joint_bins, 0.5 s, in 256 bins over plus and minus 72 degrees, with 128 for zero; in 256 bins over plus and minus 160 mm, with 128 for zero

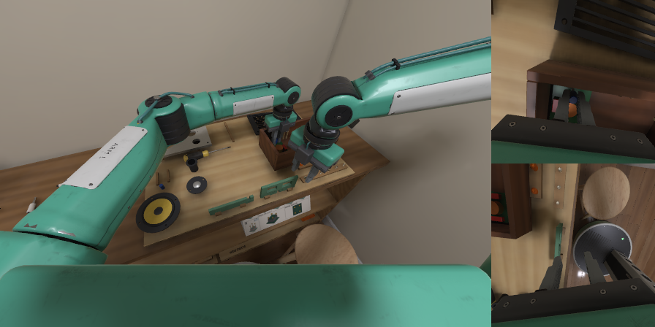R joints 128 42 -119 133 110 -70 133, 400 -160 169, 0 1 -100, -79 -61 0, 39. L joints 88 -5 -92 60 88 -88 86, 646 -132 65, 1 1 -100, 35 -94 0, 13. Torso joints 550. Base. Head 0 50. Camera 132 -2 536, 63 0 -77, 0 -100 0

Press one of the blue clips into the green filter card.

128 128 128 128 128 128 128 90 127 128 128 128 127 129 128 0 128 128 128 128 128 128
